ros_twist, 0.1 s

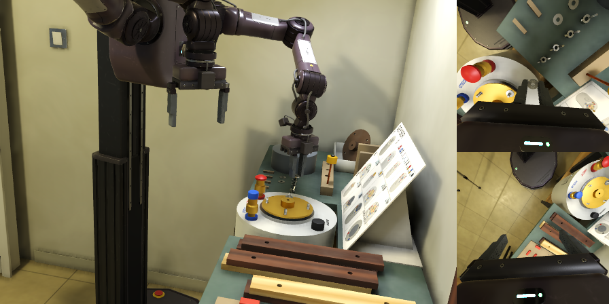R 324 -280 1158, 0 -1 -100, 58 82 -1, 110. L 439 168 912, 0 0 -100, 59 81 0, 21. Base. Camera 833 -1193 1430, -40 86 -31, 90 44 6

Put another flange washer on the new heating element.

right_twist: {linear: {x: -0.004, y: -0.001, z: 0.001}, angular: {x: 0.00, y: 0.00, z: 0.00}}
right_gripper: {position: 0.110}
left_twist: {linear: {x: 0.129, y: -0.191, z: 0.013}, angular: {x: 0.00, y: 0.00, z: 0.00}}
left_gripper: {position: 0.000}
cmd_vel: {linear: {x: 0.000, y: 0.000}, angular: {z: 0.00}}
